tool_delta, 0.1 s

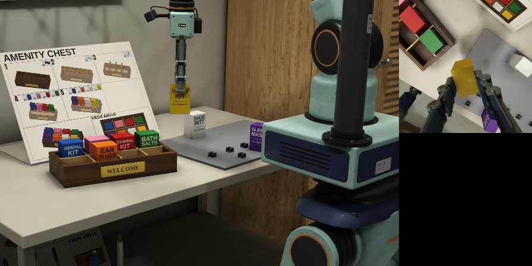R -43 328 1691, -1 100 2, -6 -2 100, 36. Base. Camera 1389, 1 26 96, 100 -2 0

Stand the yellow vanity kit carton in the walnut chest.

R522460497500500482496
